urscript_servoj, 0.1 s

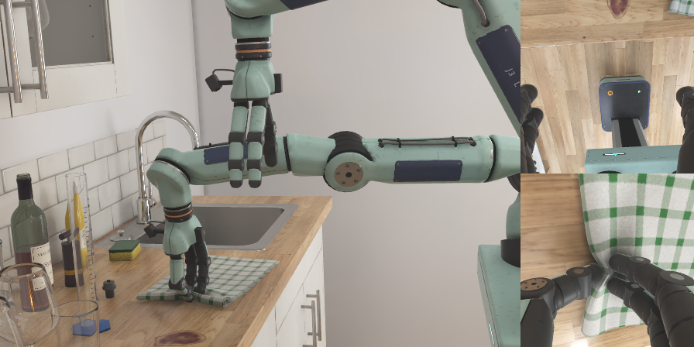R joints -19 87 -42 17 -22 104 77, 792 -103 935, -1 -20 -98, -14 -97 20, 4, tips 0 -16 176, 15 11 178, -15 10 179. L joints -28 23 -9 83 -45 98 83, 564 139 1253, 0 0 -100, 0 -100 0, 152, tips 0 92 177, 15 -91 178, -15 -91 178. Torso joints 577. Camera 281 1254 1451, 24 -95 -18, -97 -24 -5
servoj([-0.3279, 1.5163, -0.7266, 0.3019, -0.3825, 1.8187, 1.3354]) # right
rq_move(248) # right
set_thumb([0.000, -0.016, 0.176]) # right
set_index([0.015, 0.011, 0.178]) # right
set_middle([-0.015, 0.010, 0.179]) # right
servoj([-0.4869, 0.4038, -0.1546, 1.4426, -0.7941, 1.7116, 1.4456]) # left
rq_move(0) # left
set_thumb([0.000, 0.092, 0.177]) # left
set_index([0.015, -0.091, 0.178]) # left
set_middle([-0.015, -0.091, 0.178]) # left
set_torso([0.577])

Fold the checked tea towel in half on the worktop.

servoj([-0.3033, 1.5604, -0.7541, 0.2064, -0.4187, 1.8956, 1.3118]) # right
rq_move(255) # right
set_thumb([0.000, -0.011, 0.177]) # right
set_index([0.015, 0.005, 0.178]) # right
set_middle([-0.015, 0.004, 0.179]) # right
servoj([-0.4874, 0.4056, -0.1546, 1.4401, -0.7949, 1.7135, 1.4451]) # left
